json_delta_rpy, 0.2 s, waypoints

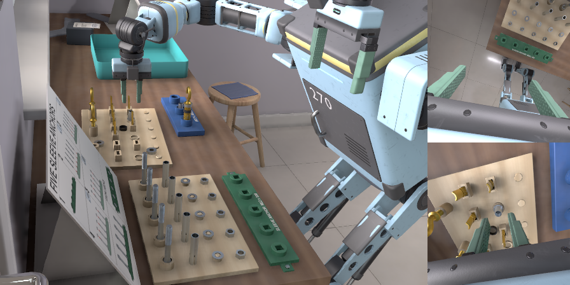R 528 -421 88, -1 0 -100, -98 18 1, 32. L 368 278 419, 0 0 -100, 0 -100 0, 110. Base. Camera 907 907 689, -40 -79 -47, -91 41 9

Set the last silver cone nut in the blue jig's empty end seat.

{"right": {"position": {"x": 0.7, "y": 0.3, "z": -1.9}, "rotation": {"roll": 0.0, "pitch": -0.3, "yaw": 0.0}}, "left": {"position": {"x": -0.3, "y": -0.1, "z": 0.1}}, "base": {"forward": -0.1, "left": 0.0, "turn_left": 0.0}}
